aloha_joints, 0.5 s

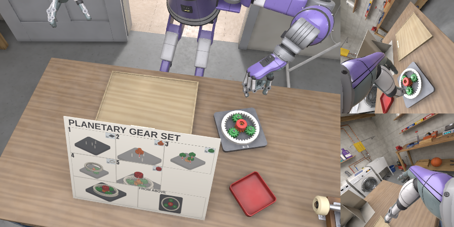R joints 57 82 16 144 -121 90 -53, 464 -306 275, 74 41 -53, 48 -88 0, 96, tips 15 -12 123, 21 106 124, 4 106 125, -13 107 122. L joints 113 82 -58 106 106 -71 -49, 504 344 155, 32 15 -93, -41 91 0, 29, tips 15 -16 124, 15 -77 126, 6 -43 74, -10 -40 66. Torso joints 311. Base. Camera 1100 215 905, -50 -14 -85, -27 96 0
[1.972, 1.437, -1.013, 1.848, 1.850, -1.235, -0.852, 0.30, 0.015, -0.016, 0.124, 0.015, -0.077, 0.126, 0.006, -0.043, 0.074, -0.010, -0.040, 0.066, 1.003, 1.428, 0.286, 2.510, -2.114, 1.574, -0.921, 1.00, 0.015, -0.012, 0.123, 0.021, 0.106, 0.124, 0.004, 0.106, 0.125, -0.013, 0.107, 0.122, 0.311, 0.000, 0.000, 0.000]

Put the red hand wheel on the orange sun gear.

done
